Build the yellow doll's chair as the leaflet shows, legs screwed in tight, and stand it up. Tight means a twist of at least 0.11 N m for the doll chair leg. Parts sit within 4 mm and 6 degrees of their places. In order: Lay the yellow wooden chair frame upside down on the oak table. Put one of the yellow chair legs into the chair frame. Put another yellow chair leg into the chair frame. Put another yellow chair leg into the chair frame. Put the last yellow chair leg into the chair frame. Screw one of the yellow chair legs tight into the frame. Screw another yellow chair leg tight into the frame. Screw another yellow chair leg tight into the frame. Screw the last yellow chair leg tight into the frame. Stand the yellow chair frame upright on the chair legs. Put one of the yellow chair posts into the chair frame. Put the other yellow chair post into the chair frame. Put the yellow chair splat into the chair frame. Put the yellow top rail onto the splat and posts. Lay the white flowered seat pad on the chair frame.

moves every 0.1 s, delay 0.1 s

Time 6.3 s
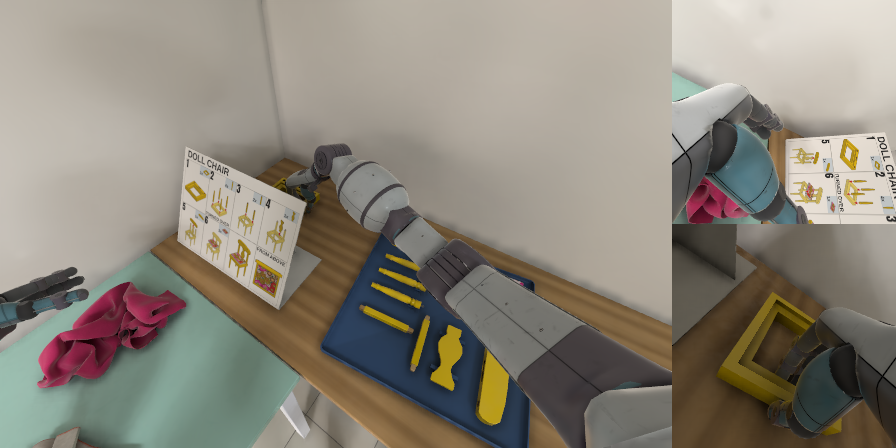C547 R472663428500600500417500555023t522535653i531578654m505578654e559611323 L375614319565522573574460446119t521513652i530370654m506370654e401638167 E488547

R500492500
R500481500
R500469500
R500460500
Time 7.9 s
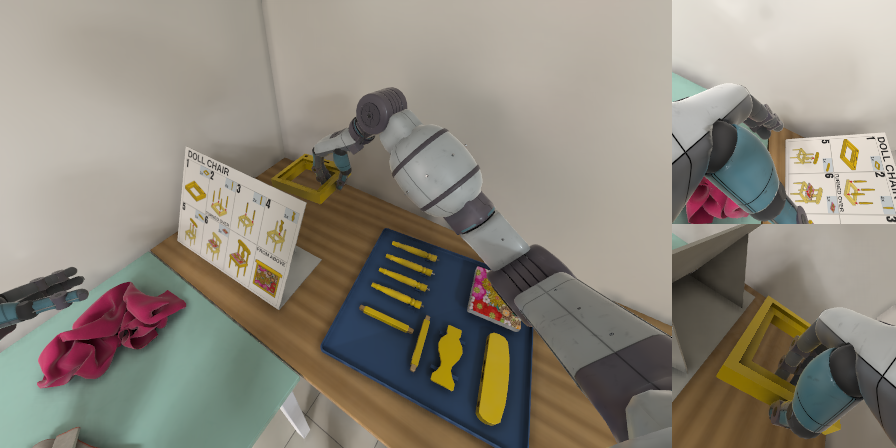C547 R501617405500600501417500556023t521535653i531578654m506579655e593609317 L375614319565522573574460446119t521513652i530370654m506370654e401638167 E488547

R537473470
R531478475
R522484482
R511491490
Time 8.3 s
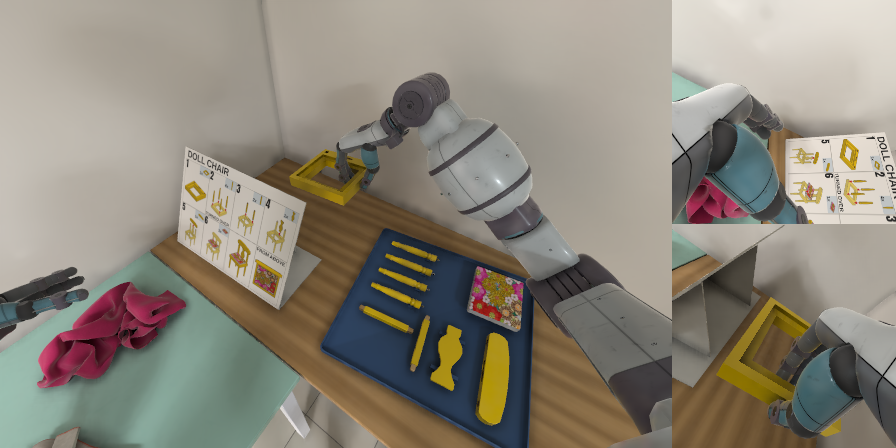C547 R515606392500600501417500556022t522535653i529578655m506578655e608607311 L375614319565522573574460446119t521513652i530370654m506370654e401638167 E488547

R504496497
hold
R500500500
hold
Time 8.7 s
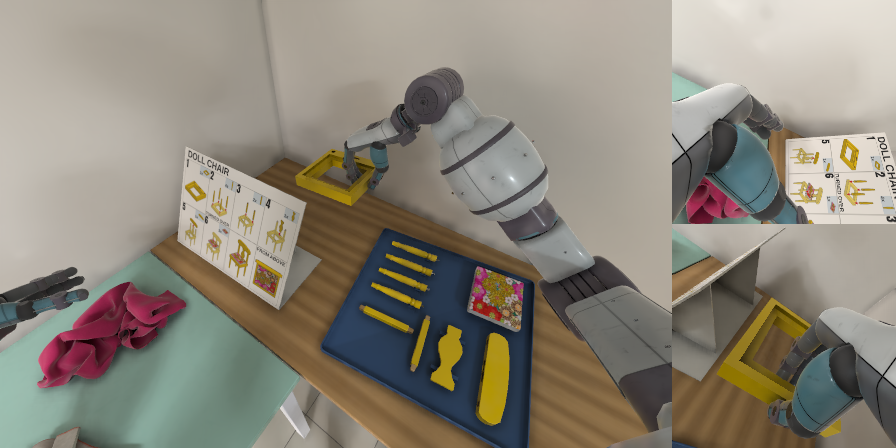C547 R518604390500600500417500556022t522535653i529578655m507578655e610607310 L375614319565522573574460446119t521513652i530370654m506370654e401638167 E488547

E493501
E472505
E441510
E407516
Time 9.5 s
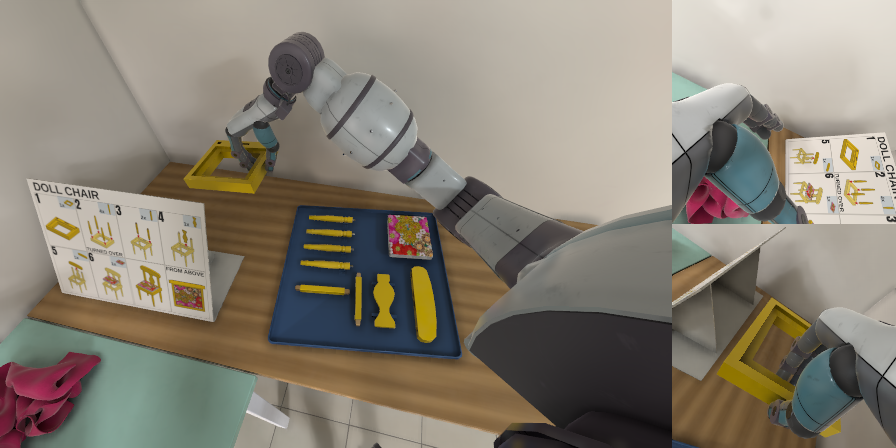C551 R443603381501600499401501511022t522535653i529578655m507578655e562605352 L348612252524522595591460486119t521513652i530370654m506370654e441636129 E461552

Rt503531489 E373521
E401516
R500499500500500501500 E437511
hold
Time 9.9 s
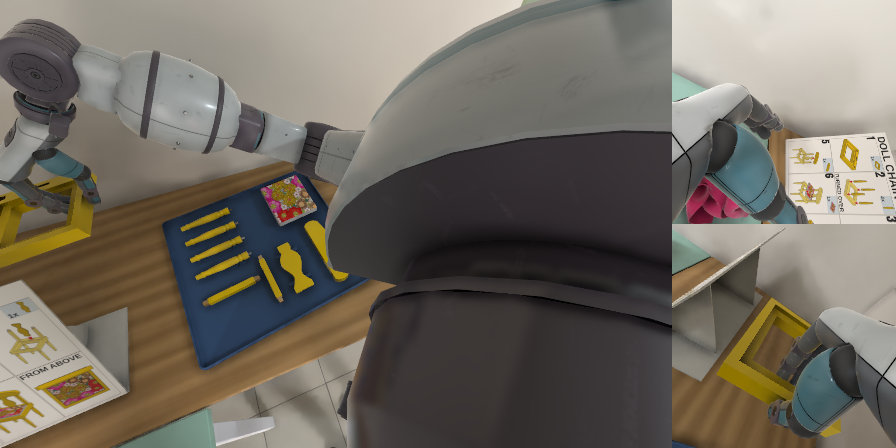C557 R372601328501600500410500456022t522535653i529578655m507578655e488603367 L361611169470522593584460537119t521513652i530370654m506370654e506635115 E428557

hold
hold
hold
hold
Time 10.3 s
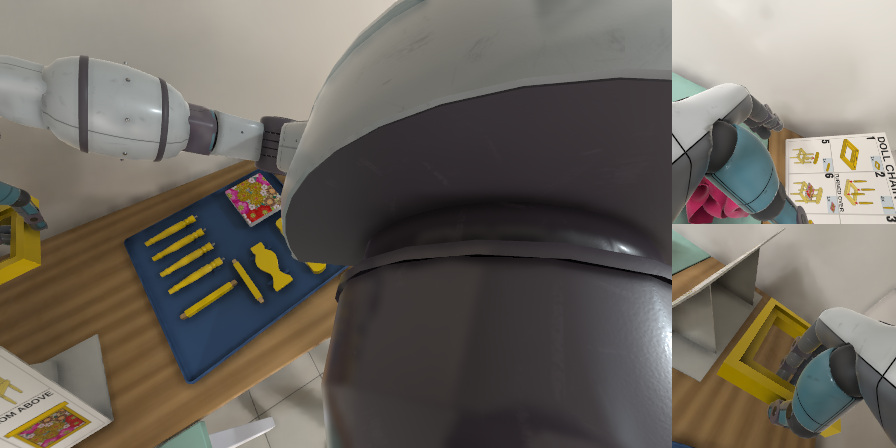C558 R362601314500600500416500446022t522535653i529578655m507578655e473603365 L369610154460522589579460546119t521513652i530370654m506370654e519634116 E422558

hold
E501499
E511498
E533495
E563491
E595487
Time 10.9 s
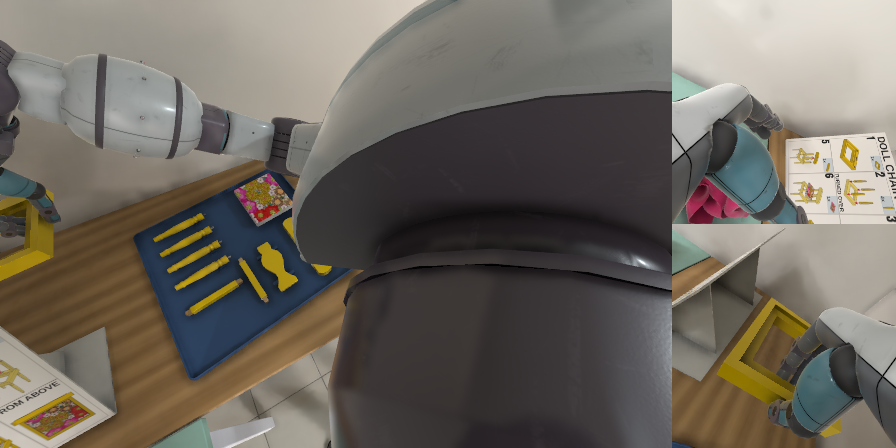C557 R368601323500600500412500452022t522535653i529578655m507578655e482603367 L364611163466522591582460540119t521513652i530370654m506370654e511634115 E426557

E623482
E645479
E658477
E661477
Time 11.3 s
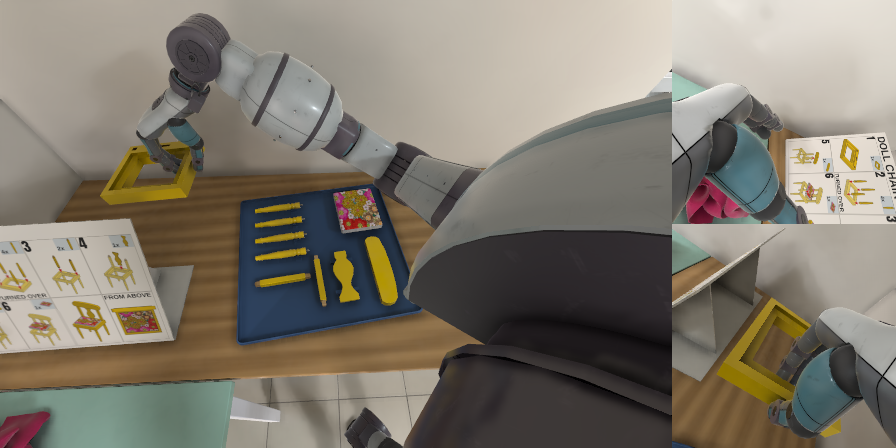C553 R429602376500600500400500502022t522535653i529578655m507578655e550605358 L347612238515522596591460495119t521513652i530370654m506370654e451636124 E455553

E655478
Rt502531490m500487494 E640480
E616484
E585488
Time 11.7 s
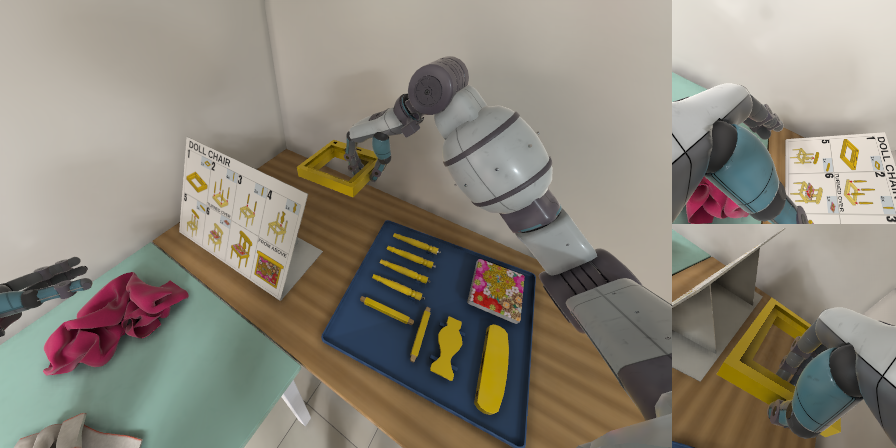C548 R530604388500600500421500562022t522535653i529578655m506578655e616606301 L382614329570522568570460441119t521513652i530370654m506370654e397637175 E492548

E551493
hold
hold
hold
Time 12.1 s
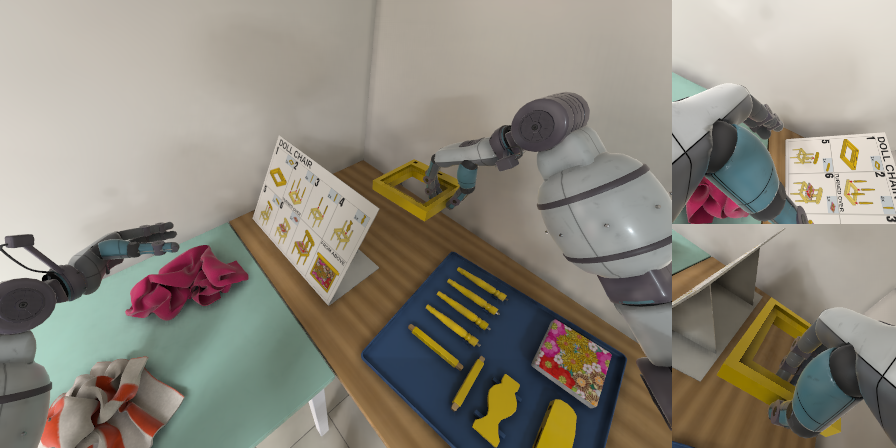C546 R566605377500600500437500578022t522535653i529578655m506578655e629607273 L407614353584522550554460426119t521513652i530370654m506370654e387638200 E506546

hold
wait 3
B496499494
B489496484
B481493472
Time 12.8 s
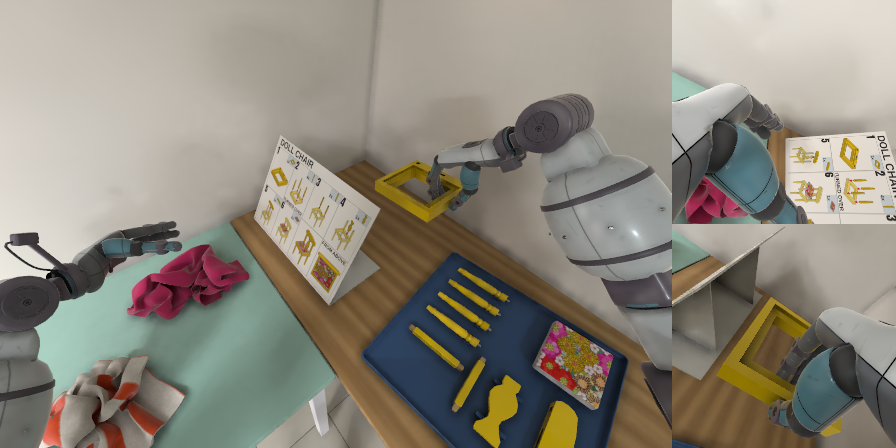C546 R566605377500600499438500578022t522535653i529578655m506578655e629607273 L408615353584522549554460426119t521513652i530370654m506370654e387638199 E506546

B473490462
B466488451
B460486442
B455485434
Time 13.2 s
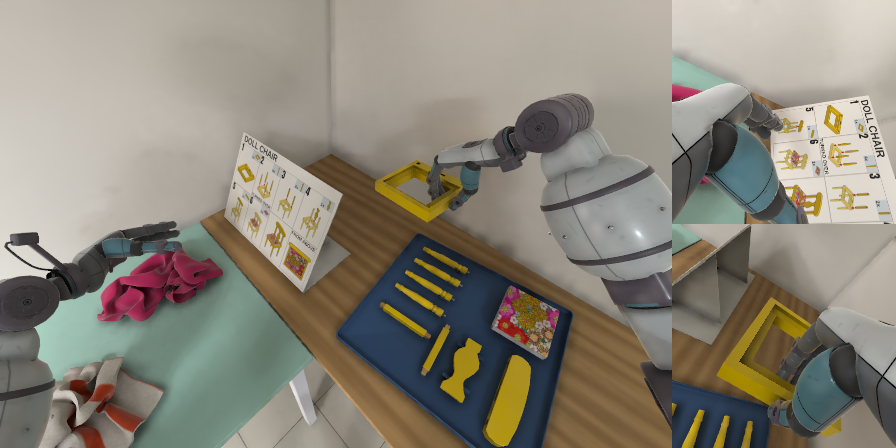C546 R566605377500600499438500578022t522535653i529578655m506578655e627607277 L408614353584522549554460426119t521513652i530370654m506370654e386638200 E506546

B450484428
B447484423
B444483420
B443483419
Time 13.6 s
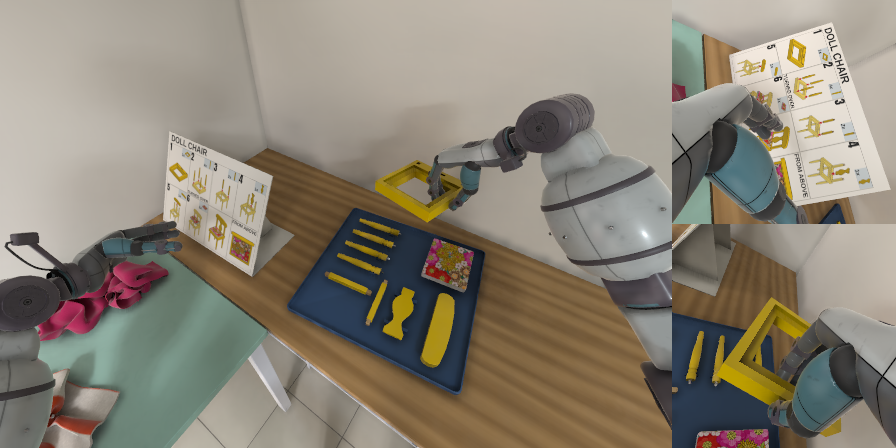C546 R566605377500600500438500578022t522535653i529578655m506578655e626607279 L408614354584522549554460426119t521513652i530370654m506370654e385638200 E506546

B444483419
B446483421
B448483425
B451485430
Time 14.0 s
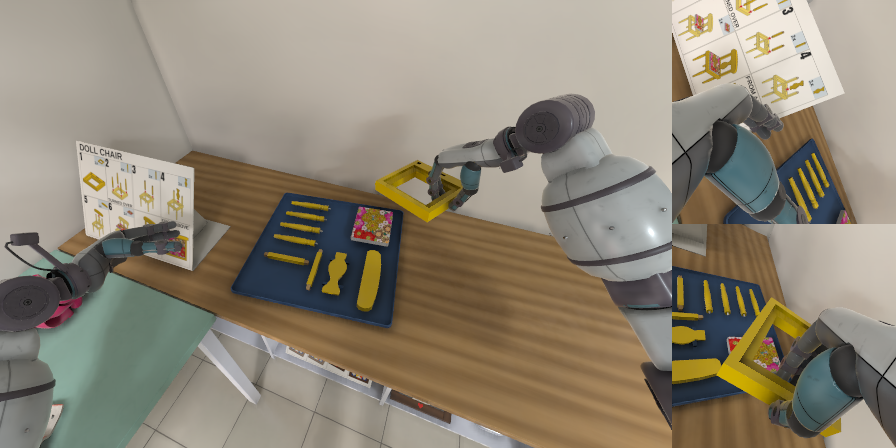C546 R566605377499600500438500578022t522535653i529578655m506578654e626607278 L408614354584522549554460426119t521513652i530370654m506370654e385638200 E506546

B456486437
R498499500 B462488445
B469489454
B477492465
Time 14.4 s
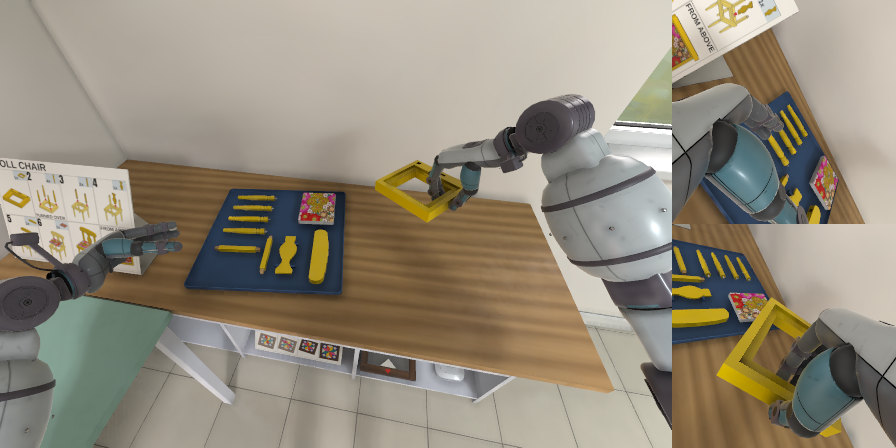C546 R566604377499600500438499578022t522535653i529578655m506578654e627607277 L408614354584522550554460426119t521513652i530370654m506370654e386638201 E506546

B484494476
B492497488
hold
hold
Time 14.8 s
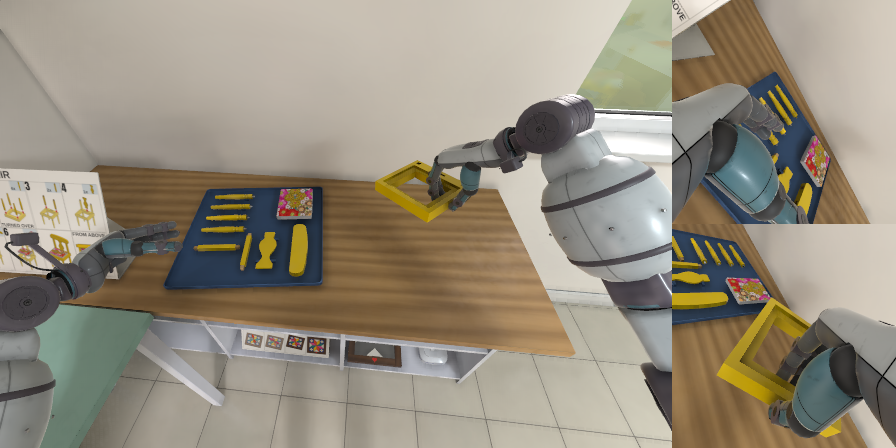C546 R566604377499600500438499578022t522535653i529578655m506578654e629607273 L408614354584522550554460426119t521513652i530370654m506370654e386638201 E506546

hold
hold
hold
hold
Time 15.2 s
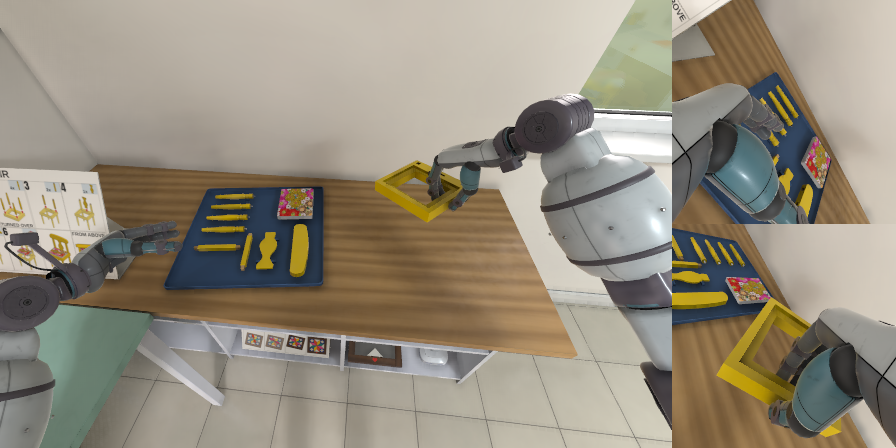C546 R566605377500600500438500578022t522535653i529578655m506578654e629607272 L408614353584522549554460426119t521513652i530370654m506370654e386638200 E506546

hold
hold
R498500503502501501500 L505496502503500502500t500498501i500502501m500502500
R496500507505504503500 L512490505508501504500t500495501i500505501m500506500
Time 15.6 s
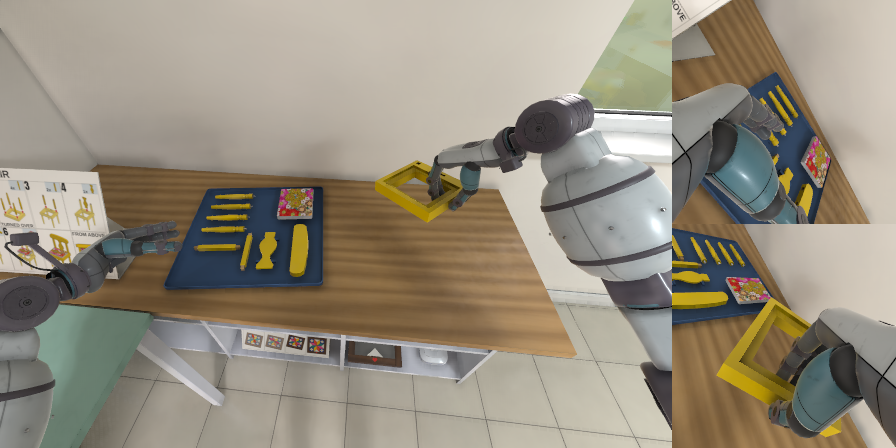C546 R566605377500600500438500578022t522535653i529578655m506578654e630607272 L408614354584522550554460426119t521513652i530370654m506370654e386638200 E506546

R493501512509508506500 L523481509515502506500t500492501i500508501m500509500
R491502516513511508500 L531474513521502509500t500490501i500509500m500510500
R489503519516513510500 L536471515524501511500t500490500i500510500m500510500
R488503520518513511500 L538470516526501511500t500489500i500510500m500511500
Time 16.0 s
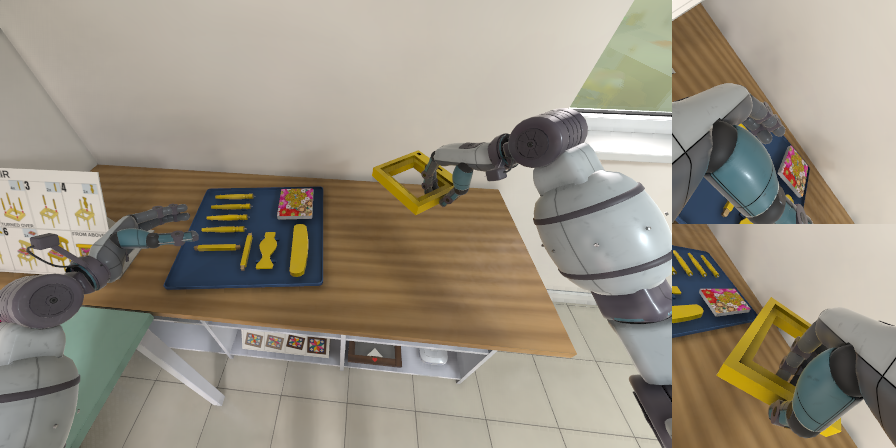C546 R563605383492599514449484584022t521535653i529578655m506578654e627612269 L418606358583519552555485418102t522503653i530381655m506380654e391641203 E506546

R486500519519512511500 L539469516527502511500t500489500i500510500m500511500
R486498518520511512500 L538469517527502511500t500489500i500511500m500511500
R486496517520509512500 L538469517527502510500t500489500i500511500m500511500
R486496515520507512500 L537471516526502510500t500490500i500511500m500511500
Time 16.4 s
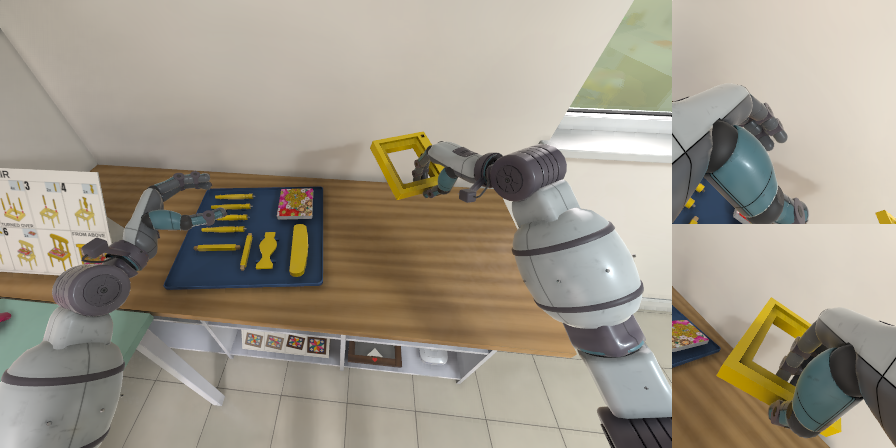C546 R556605392480590540468456584022t522535653i529578654m506578654e618625261 L434592365582513556552526419075t522490653i530395655m506394654e397645210 E506546

R488494512517505510500 L530476513521503507500t500492500i500504500m500505500
R491494508513502508500 L523482510516503505500t500498500i500504500m500504500e467483522
R492493506512501506500 L518484509513503503500t500498500e461477523
R492494505511501506500 L518485509512502503500t500496499i500506499m500503499e447464527
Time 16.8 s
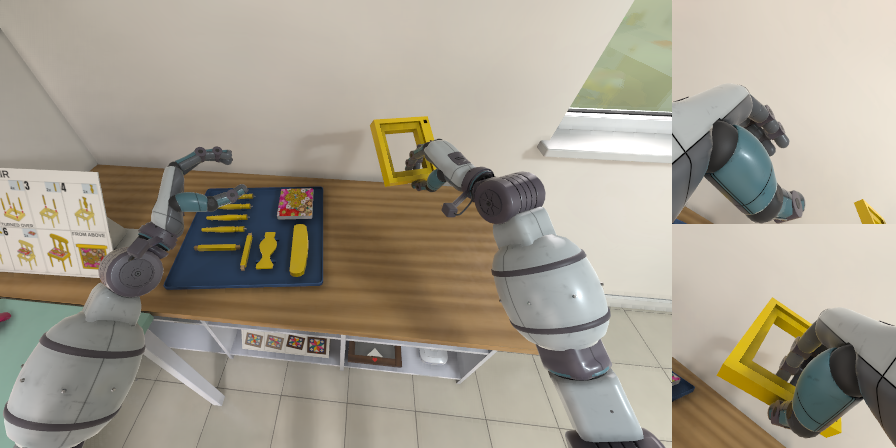C546 R552602398472576558479436574022t521535653i529578654m506578654e608635255 L446583370583506556545553428059t522482653i530402655m506402655e388641220 E506546

R492494504510501506500 L516486509511503502500t500499500i500501500m500501500e434449533
R493493503509500505500 L515487508510505501500e439445536
R493494503508499504500 L512490511509505499500e453451538
R494493503508499504500 L513487509510506500500e469461536
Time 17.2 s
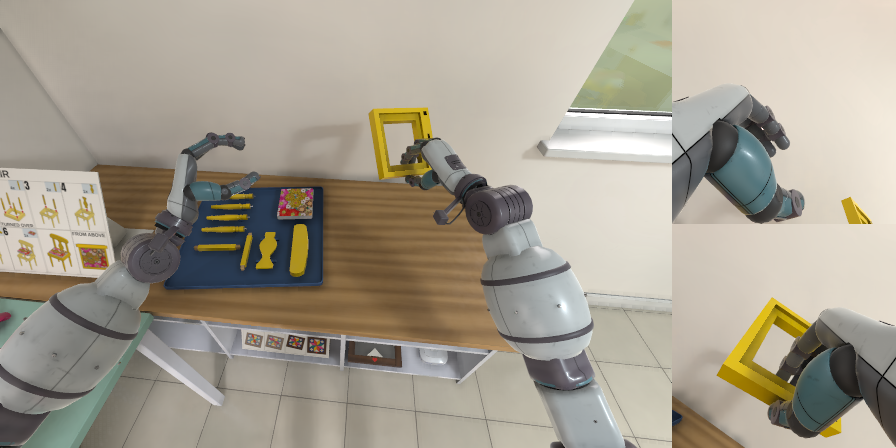C546 R548600400467566568484425565022t521535653i529578654m506578654e603639252 L453577374585499552540564435056t522481653i530404655m506404654e366625233 E506546

R494495503508499505500 L514490508509506500500e484475532
R491491502510497506500 L516485511510507499500e492481537
R487486501512495506500 L520481515513510499500e500484546
R485484501514493507500 L524477518516512499500e509488552
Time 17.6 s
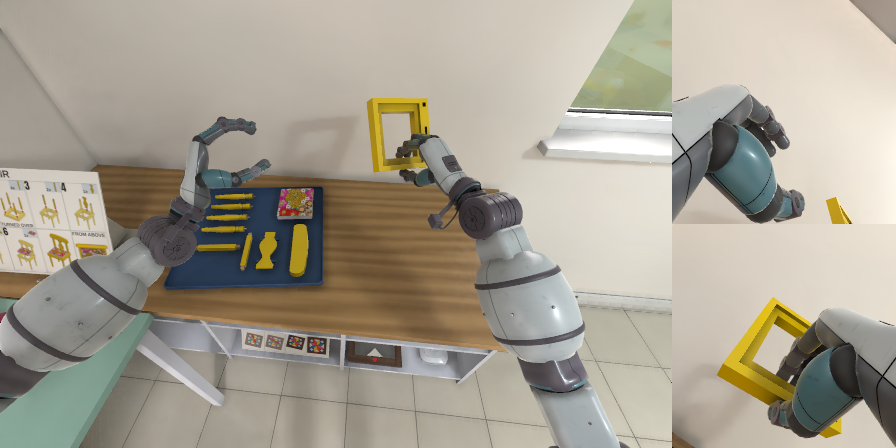C546 R544596401460554574488417554022t522534653i529577654m506578654e601640251 L459571378590491543535573442057t522481653i530404655m506404654e357612247 E506546

R484482500514491507500 L526477520517512499500e518494553
R484482498513489506500t502532489 L526477519517512499500e526499552
R484481497512489506500 L526476518517512499500e532503551
R486483495510488505500 L525476517516512499500e536503548
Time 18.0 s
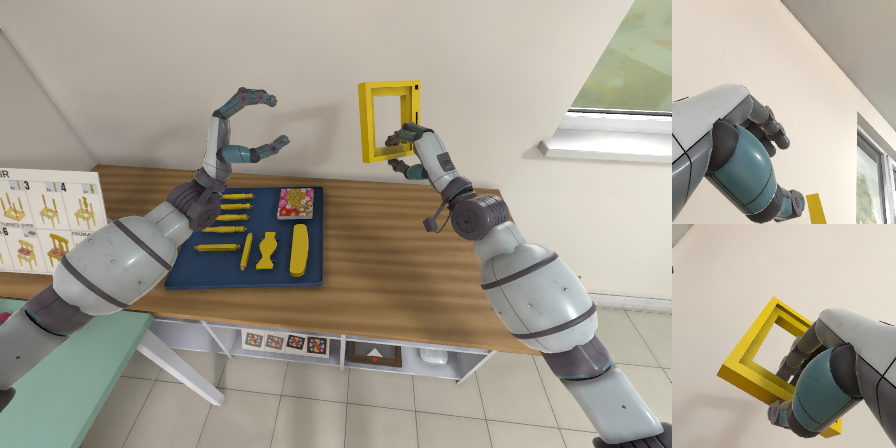C546 R536587401447535577490407536022t521534653i529577654m506577654e616630254 L470561385595481523527586457057t522481653i530404655m506404654e364610269 E506546

R487486493508487503500e555427529 L523479517515511499500e539503546
R489483493508486502500e538437527 L523477518515511498500e542500546
R483484489507482500500e526444528 L527476520517513498500e546491554
R482480488507479499500e519446530 L530472521519514498500
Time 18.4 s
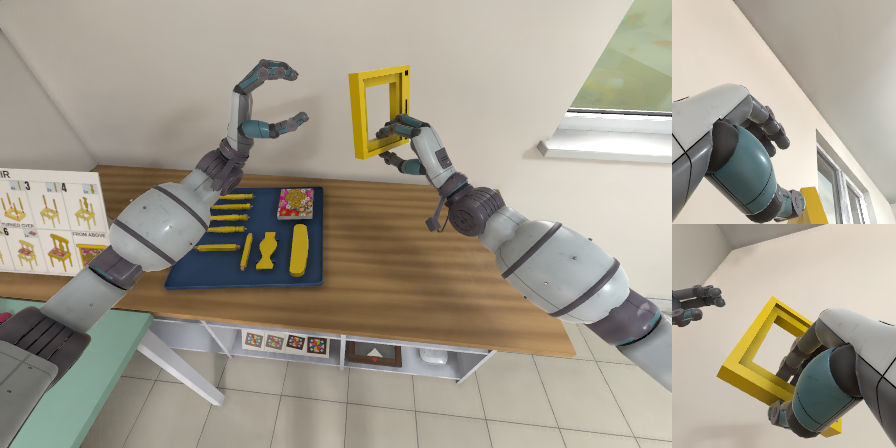C546 R530580398432523570489403522022t521534653i529577654m506577654e637604265 L480552391597476502523594473057t522481653i530404655m506404654e380611289 E506546

R482480486506478498500e514446530 L525476517515511499500
R484485486504478497500e509450528 L517486511509507500500
R488486488502483497500 L506492504505503500500
R491490491501488497500
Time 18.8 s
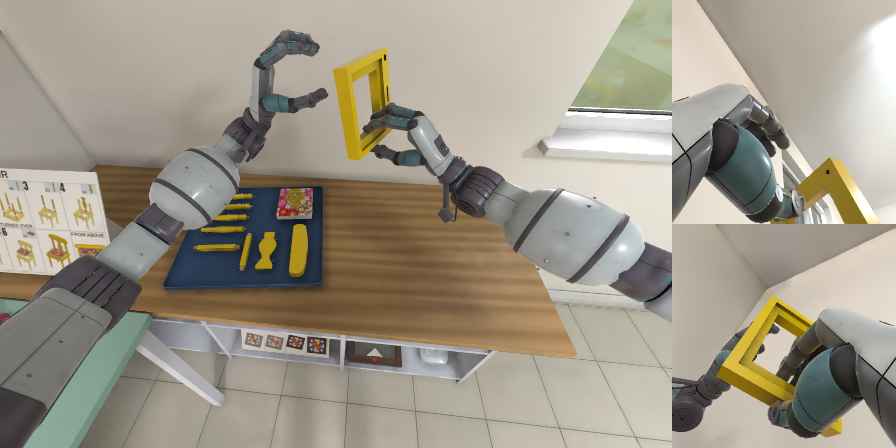C546 R522573391415520549482402509022t521534653i529577654m506577654e642584276 L489543397596476483522597489057t522481653i530404655m506404654e396603308 E506546

R495496495
hold
hold
hold
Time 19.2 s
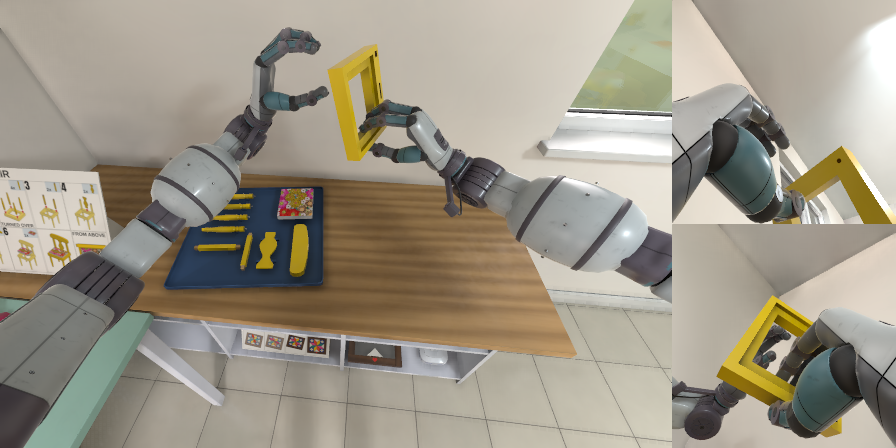C546 R520571389412522543479402508022t521534653i529577654m506577654e643578280 L489543397596476483522597490057t522481653i530404655m506404654e398603310 E506546

L504499499
L508498498
R500499500 L516497497499501500500
L523496496
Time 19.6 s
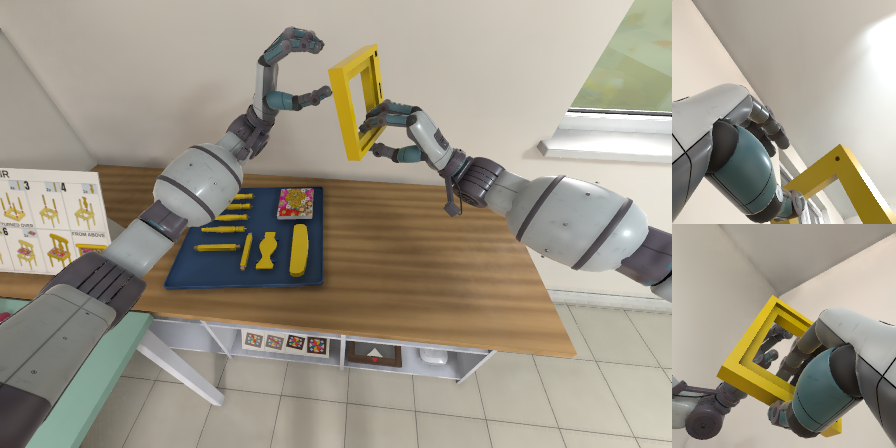C546 R520571390412522542479402508022t521534653i529577654m506577654e643578280 L491543397596476483522597490057t522481653i530404655m506404654e399603310 E506546

L526496495500501499500
L525495495500501499500
L521495496
L517495496
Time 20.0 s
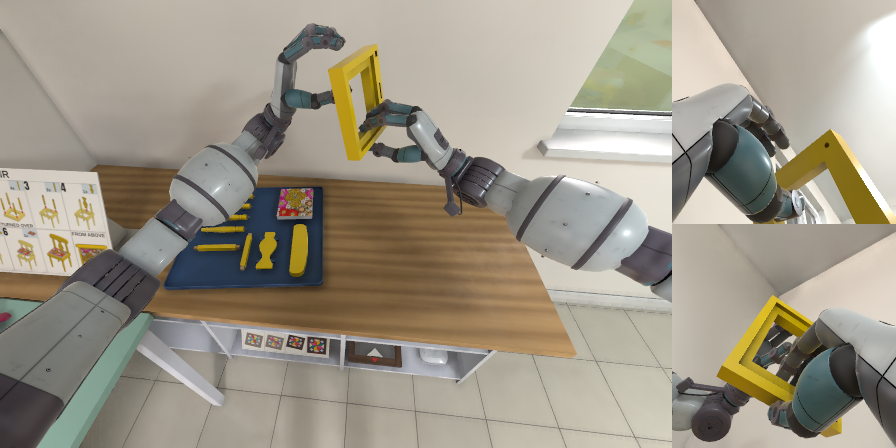C546 R520571390412522542479402508022t521534653i529577654m506577654e643577280 L502541395595475481523597488057t522481653i530404655m506404654e404604312 E506546

L511497497
L507498498
hold
hold
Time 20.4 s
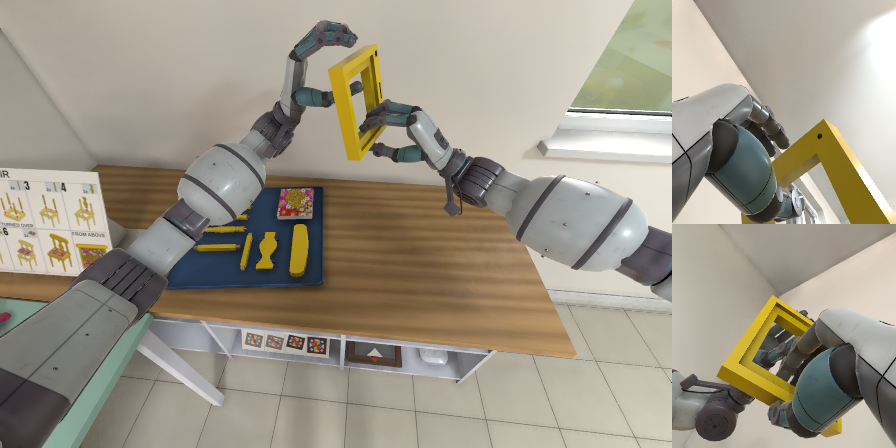C546 R520571390412522542479402508022t521534653i529577654m506577654e643577280 L506540394595475481523597488057t522481653i530404655m506404654e407604313 E506546

L500500500t500498500i500502500m500502500
Lt500495500i500506500m500505500
Lm500505500
Lt500495500i500506500m500505500
Lt500496500i500506500m500505500
